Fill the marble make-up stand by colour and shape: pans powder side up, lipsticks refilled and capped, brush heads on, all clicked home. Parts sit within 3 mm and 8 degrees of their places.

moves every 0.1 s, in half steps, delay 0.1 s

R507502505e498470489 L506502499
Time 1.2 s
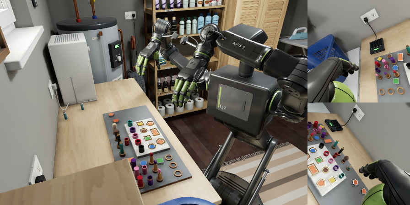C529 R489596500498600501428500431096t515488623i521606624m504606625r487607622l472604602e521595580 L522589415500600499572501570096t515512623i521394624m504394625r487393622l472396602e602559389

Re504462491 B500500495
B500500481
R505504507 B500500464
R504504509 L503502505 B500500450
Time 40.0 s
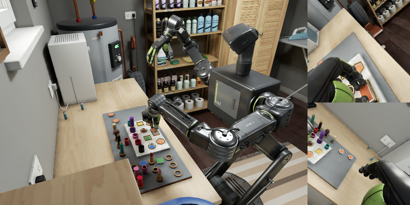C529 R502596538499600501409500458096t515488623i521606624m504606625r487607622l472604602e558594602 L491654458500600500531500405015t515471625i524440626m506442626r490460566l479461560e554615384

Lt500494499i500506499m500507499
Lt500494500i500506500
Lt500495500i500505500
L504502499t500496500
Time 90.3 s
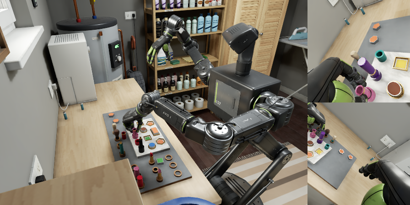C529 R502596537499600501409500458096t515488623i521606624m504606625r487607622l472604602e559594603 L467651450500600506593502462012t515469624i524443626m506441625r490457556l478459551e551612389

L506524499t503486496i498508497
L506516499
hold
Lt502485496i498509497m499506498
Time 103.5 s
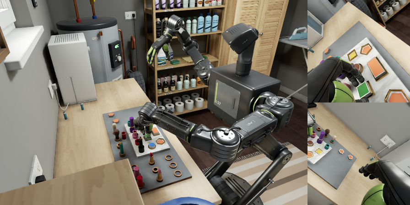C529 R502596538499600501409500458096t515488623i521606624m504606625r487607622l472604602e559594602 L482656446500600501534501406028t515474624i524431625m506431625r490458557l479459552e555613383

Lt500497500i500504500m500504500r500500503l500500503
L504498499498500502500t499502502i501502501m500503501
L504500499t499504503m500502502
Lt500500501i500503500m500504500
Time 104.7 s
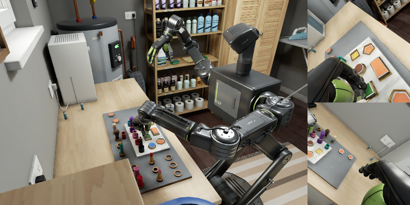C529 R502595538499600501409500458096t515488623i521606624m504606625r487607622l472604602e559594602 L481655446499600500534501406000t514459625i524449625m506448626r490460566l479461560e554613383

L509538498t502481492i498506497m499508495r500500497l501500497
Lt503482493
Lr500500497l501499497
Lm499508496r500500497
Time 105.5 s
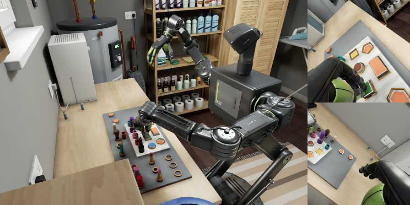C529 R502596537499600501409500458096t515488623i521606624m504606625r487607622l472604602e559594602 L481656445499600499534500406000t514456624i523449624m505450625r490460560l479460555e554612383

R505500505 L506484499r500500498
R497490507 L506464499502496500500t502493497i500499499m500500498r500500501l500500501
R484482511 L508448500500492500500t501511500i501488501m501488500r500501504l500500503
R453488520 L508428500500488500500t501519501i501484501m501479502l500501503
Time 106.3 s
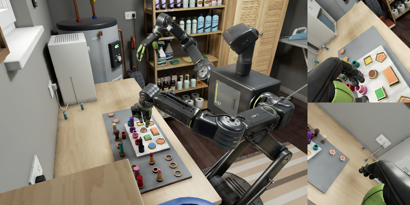C529 R485593543500600501409501458096t515488623i521606624m504606625r487607622l472604602e555588600 L481636443500600499547500412029t515474624i524430625m506430626r490459564l478461556e557599382

R413508528 L487504410500476500500r500500501l500500501e499518496
R415508528500502502500 L483522407500478500500e496526499
R415506530 L483528409500480500500l500499501
R415508530500502502500 L487530410498482502500
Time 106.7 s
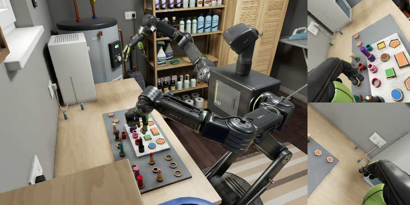C529 R464594548500600501409501459096t515488623i521606624m504606625r487607622l472604602e549581595 L476634425500600500563500422036t515479624i524427625m506427625r490459566l479462558e562599376

R421506528 L488528414498482502500
R443504520 L489530418500484500500
R465504512 L492530423500486500500
R489500506 L495530430498486502500
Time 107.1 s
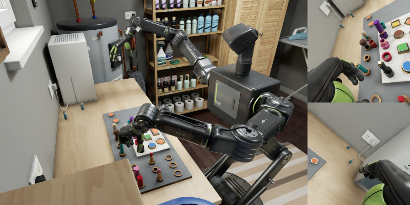C529 R445595554500600501409501460096t515488623i521606624m504606625r487607622l472604602e539575587 L471640404500600500574500432037t515479624i524427625m506427625r490459566l479461559e565603371

R505500505 L495532440498488502500
L496542456498490502500
R512500502498502500500 L501554476498492502500e456530540
L506550503498498502500
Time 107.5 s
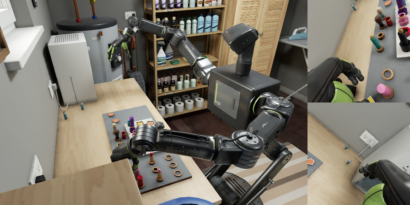C529 R442595555500600501409500459096t515488623i521606624m504606625r487607622l472604602e537575585 L467648385500600500583500444037t515479624i524427625m506427625r490459566l479461559e566608370

L510536522498502502500
L514520535
hold
L515498540498512502500
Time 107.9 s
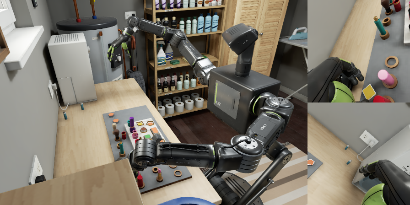C529 R442595554500600500408500460096t515488623i521606624m504606625r487607622l472604602e537575585 L466657380500600500587500450037t515479624i524427625m506427625r490459566l479461559e566611369

hold
L515500540
L515510540
L515522538t500495500i500505500m500505500
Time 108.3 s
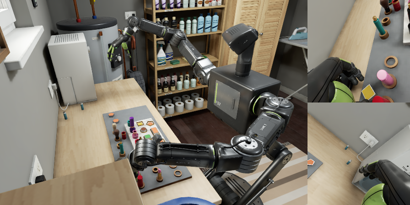C529 R442595555500600500408500460096t515488623i521606624m504606625r487607622l472604602e537575585 L466657380500600499587500450037t515479624i524427625m506427625r490459566l479461559e566611369

L515524538
L516518536t500495500i500506500
L514508535t500499500i500506500m500505500
Lt500502500i500506500m500505500
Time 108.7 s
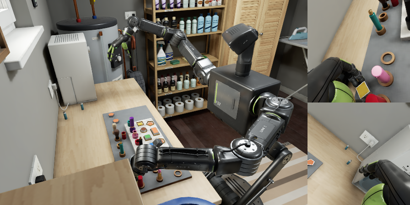C529 R442595554500600500408500460096t515488623i521606624m504606625r487607622l472604602e537575585 L467662380500600499587499450027t515474624i524433626m506432625r490459566l479461559e567614369

Lt500502500i500506500
Li499500500m500505500
L515498538m500505500
Lm500505500
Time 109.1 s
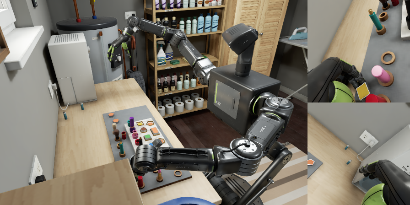C529 R442595555500600500408500460096t515488623i521606624m504606625r487607622l472604602e537575585 L466662380500600499587499450025t515477625i524436626m506438625r490459566l479461559e566614369

Lt500494499i500505499m500501499
Lt501487497i500508498m500503498r500500498l500500499
Lt501481495i499510497m500506496r500500497l501500497
L515496538t501481495i499509497
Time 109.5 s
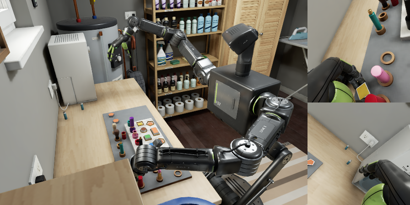C529 R442595554500600500408500460096t515488623i521606624m504606625r487607622l472604602e537575585 L467663381500600499587499450022t515476624i524438625m506439625r490459565l478461559e567614369

L515496540m499508497r500500497l501499497
L515496540r500500497l501499498
Lt502483496l500499498
Lr500500497l500500498
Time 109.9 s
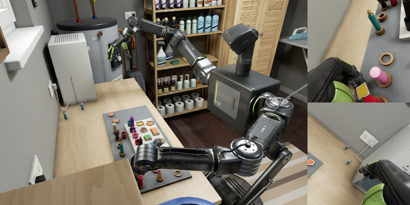C529 R442595554500600500408500460096t515488623i521606624m504606625r487607622l472604602e537575585 L467663381500600499586499450021t514475624i524438625m506439625r490459561l479460555e567614369

hold
Lt503482496r500499497l500499498
L514478535
L515454538498514502500
L517428540498522502500i498509497r500499498l500499499
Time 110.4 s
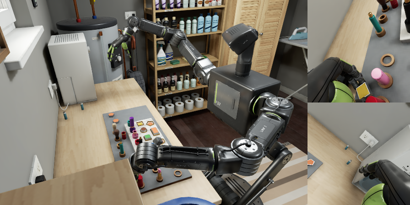C529 R442595554500600500408500460096t515488623i521606624m504606625r487607622l472604602e537575585 L467659381500600499586500449021t515475624i524438625m506439625r490459558l478459552e567613369

L516410546498528502500e443464562
L518406565498530502500
L522412588498534502500
L523442610496532499500
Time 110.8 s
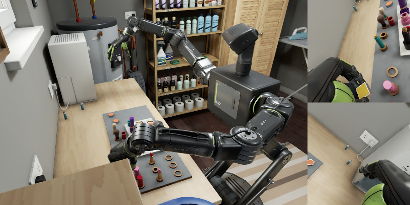C529 R442595554500600500408500460096t515488623i521606624m504606625r487607622l472604602e537575586 L467641384499600499580500440021t515475624i524438625m506439625r490458556l478458551e565604371

L524472627496530499500
L524490631498528500500
L524496627498526502500e450502560
L524500627498524502500e451502562
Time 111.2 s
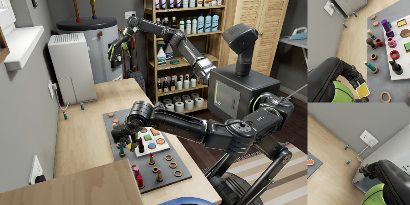C529 R442595555500600500408500460096t515488623i521606624m504606625r487607622l472604602e537575585 L468634405500600499571499429021t515475624i524438625m506439625r490458556l478458551e561601376

L522498620500522502500e453506564
L522500618500520500500
L521500614498520500500
L519500612500520500500
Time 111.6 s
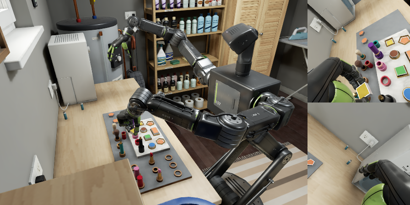C529 R442595555500600500408500460096t515488623i521606624m504606625r487607622l472604602e537575585 L469633428500600499561499421021t515475624i524438625m506439625r490458556l478458551e557599382

L519500610500518502500
L519500610500518502500
L519498610500518500500e455504595
L518500607500518500500
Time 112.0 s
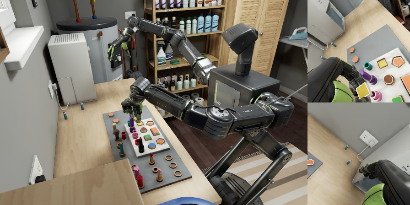C529 R442595555500600500408500460096t515488623i521606624m504606625r487607622l472604602e537575585 L471633451500600499551499414021t515475624i524438625m506439625r490458556l478458551e550599393

L518502605500518502500
L520524598500520502500
L519546589500522502500
L517570560502522500500
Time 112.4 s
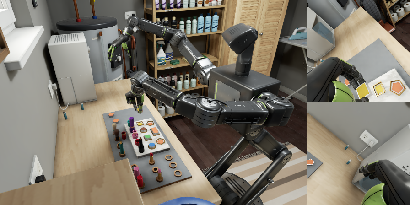C529 R442595555500600500408500460096t515488623i521606624m504606625r487607622l472604602e537575585 L472637473500600499539499408021t515475624i524438625m506439625r490458556l478458551e545598407

L517586526502520500500
L517578507500516502500e491554537
L519554506
L518526510500506502500t501482495m500508497r500499499
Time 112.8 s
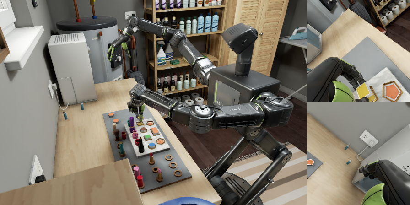C529 R442595554500600500408500460096t515488623i521606624m504606625r487607622l472604602e537574585 L472653478500600499528500404021t515475624i524438625m506439625r490458556l478458551e542608413

L520510510500506502500
L520500510
hold
hold
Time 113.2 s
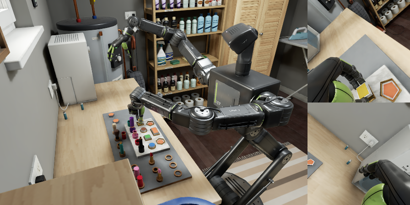C529 R442595555500600500408500460096t515488623i521606624m504606625r487607622l472604602e538574585 L472656478499600500528500404021t514475624i524438625m506439625r490457556l478458551e542610413

L517502509498500502500
L513508509496496501500
L515510509
L517510507
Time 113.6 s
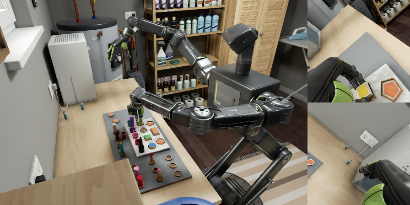C529 R442595555500600500408500460096t515488623i521606624m504606625r487607622l472604602e538574585 L471657478500600498531498405021t514475624i524438625m506439625r490457556l478458551e542610413

hold
hold
L521504508
hold
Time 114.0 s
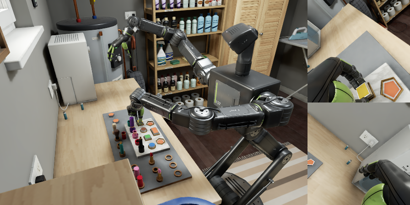C529 R442595555500600500408500460096t515488623i521606624m504606625r487607622l472604602e538574585 L470658478499600498531498405021t514475624i524438625m506439625r490457556l478458551e542611414

hold
L519502506
L520502504
hold
hold
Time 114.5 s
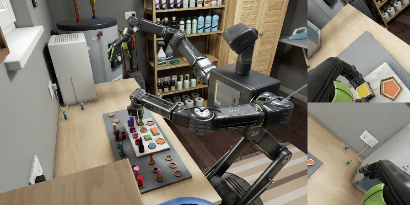C529 R442595555500600500408500460096t515488623i521606624m504606625r487607622l472604602e537574585 L471658477499600498531499405021t514475624i523439625m506439625r490457556l478458551e542611413

L519502506
L520500504t502486497i499507499m500506498
Lt501495499i500502499m500502499
L519500506t500501500i500499500m500499500
Lt500504500i500497500m500498500
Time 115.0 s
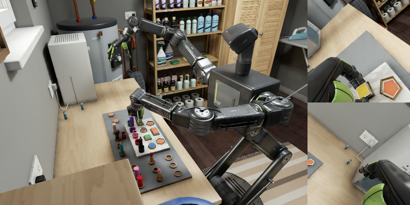C529 R442595555500600500408500460096t515488623i521606624m504606625r487607622l472604602e537574585 L471658477499600498531499405022t514475624i524438626m506438626r490457556l478458551e542611413

Lt500506500i500496500m500496500
Li500492500m500492500r500502504l501502502
Lt501500500l500501503
Li500496500r500502507l501502506
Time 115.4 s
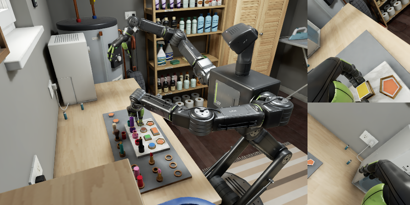C529 R442595554500600500408500460096t515488623i521606624m504606625r487607622l472604602e537574585 L471658477500600498531498405032t514480624i524433626m506433626r490457556l478459552e542611413

Lm500499500
Lr500500504l500500503
L520496510t500499500r500500502l500500502
L520490510r500500502l500500502
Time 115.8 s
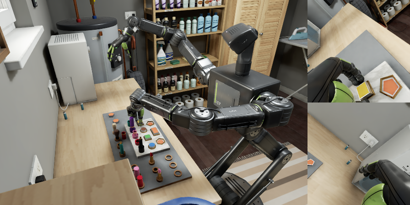C529 R442595555500600500408500460096t515488623i521606624m504606625r487607622l472604602e538574585 L471658477500600498531498405034t515478624i524429626m506429626r490459563l479461557e542611413

L520482510t500495500i500506500m500506500r500500502
L518482510500504502500t500495500
L519486508502504502500t500495500i500506500m500506500
L519492508t500496500i500506500m500506500
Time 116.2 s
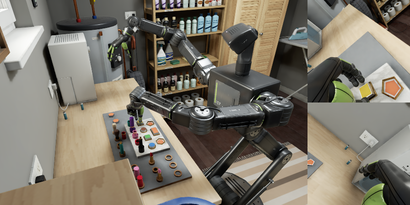C529 R442595555500600500408500460096t515488623i521606624m504606625r487607622l472604602e538574585 L470655477499600498532498405026t515474624i524433626m506433626r490459565l478461559e542610413

L519496508500504502500t500496500i500506500m500506500
L520498510t500496500i500506500m500506500
Lt500496500i500506500m500506500
Lt500496500i500506500m500506500
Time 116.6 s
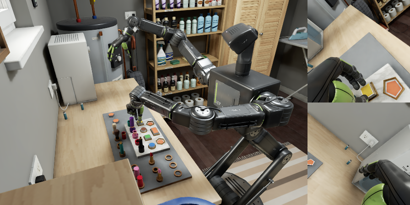C529 R442595555500600500408500460096t515488623i521606624m504606625r487607622l472604602e538574585 L470654477499600499532499405015t515470624i524440626m506440626r490459566l478461559e542609412

Lt500496500i500506500m500506500
Lt500495500i500507499m500506499
Lt500495500
L518508510t500495500
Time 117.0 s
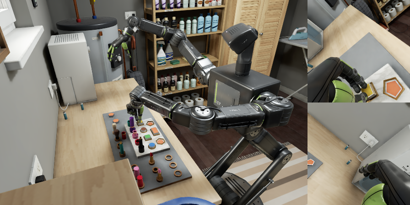C529 R442595555500600500408500460096t515488623i521606624m504606625r487607622l472604602e537574585 L470654477499600499532499405003t515465624i524447626m506447626r490459566l478461559e542609412

L518516510t499495500m500501500
L518518510t499495500
L518524510t500495498i499501500m500502499
L519530508t501487496i499504499m500505498r500500498l501500498
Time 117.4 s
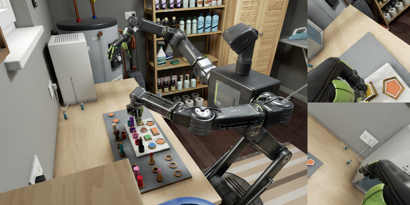C529 R442594554500600500408500460096t515488623i521606624m504606625r487607622l472604602e537574585 L470655477498600499532500405000t515461625i524451625m506449625r490459566l478461559e542610412

L519536508t502481493i498506498m499508496r500500497
Lt503481493l501500497
L513536507r500500497
Lt505484494m500506497r500500497l500500498
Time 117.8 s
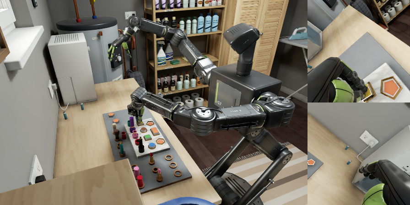C529 R443594554500600500408500460096t515488623i521606624m504606625r487607622l472604602e537574585 L471656477498600499531499405000t512460624i523454624m506451624r490459563l479461557e542611413

Ll500500498
L511532506t505482493i499504498r500500497l500500498
L513524507l500499498
L515512507r500499497l500499498
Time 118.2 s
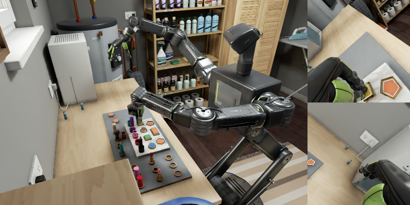C529 R442595554500600500408500460096t515488623i521606624m504606625r487607622l472604602e537574585 L471656477498600498531499405000t512460624i522454624m506451625r490460560l479460555e542611413

L517500509502500498500l500499498
L517490509l500499498
L510490510r499499498
L508496514m499507496l500499499
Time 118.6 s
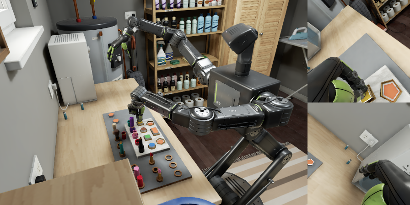C529 R442595555500600500408500460096t515488623i521606624m504606625r487607622l472604602e537575585 L471655478499600498531499405000t514458624i523453624m506451625r491459557l479459552e542610413

L513508515500502502500r499499499
L517514509r500499499e497514536
L519516506
L520522504
